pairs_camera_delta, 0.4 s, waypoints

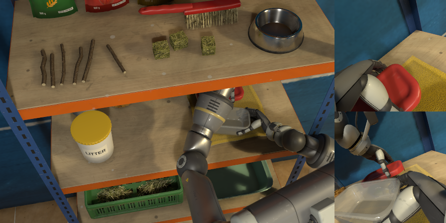R 252 32 1376, -90 14 40, 13 -81 57, 72, tips 13 -11 103, 18 74 106, 4 73 107, -10 66 103, -23 65 92. L 231 -79 1446, 20 62 76, 8 76 -65, 81, tips 14 11 103, 18 -96 100, 4 -94 103, -11 -93 101, -24 -89 85. Camera 1167, -3 -61 -79

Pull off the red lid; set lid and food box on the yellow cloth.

R: position x=+0 y=+4 z=+5 grip=-16 thumb thumb_x=-1 thumb_y=+28 thumb_z=+3 index index_x=+0 index_y=-17 index_z=-1 middle middle_x=-1 middle_y=-24 middle_z=-6 ring ring_x=+0 ring_y=-1 ring_z=+0 little little_x=+0 little_y=+0 little_z=+0 | L: position x=+1 y=+19 z=+25 rotation rx=+0.2 ry=+0.0 rz=-0.1 grip=-1 thumb thumb_x=-2 thumb_y=-35 thumb_z=+2 index index_x=+0 index_y=+15 index_z=+5 middle middle_x=+1 middle_y=+13 middle_z=+2 ring ring_x=+0 ring_y=+7 ring_z=+2 little little_x=+0 little_y=+4 little_z=+3
